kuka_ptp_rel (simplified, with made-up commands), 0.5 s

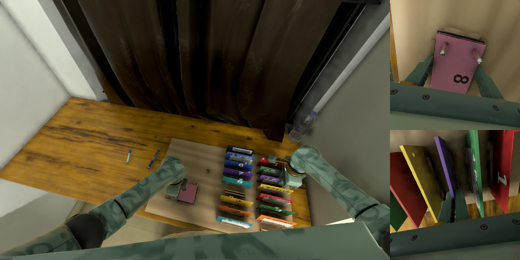R joints 4 37 -20 80 63 -85 -38, 332 -396 819, 0 0 -100, 95 -30 0, 4. L joints 22 3 -55 62 44 -86 -37, 345 48 784, 0 0 -100, 95 -31 0, 75. Torso joints 512. Base. Camera 96 -7 1541, 60 -5 -80, -9 -100 0

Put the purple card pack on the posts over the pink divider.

R: PTP_REL {A1 0.18, A2 -0.16, A3 -0.09, A4 -0.25, A5 -0.10, A6 0.05, A7 -0.05}
R: GRIP(0.0)
L: PTP_REL {A1 0.23, A2 -0.32, A3 -0.13, A4 -1.30, A5 -0.19, A6 1.02, A7 -0.62}
L: GRIP(91.5)
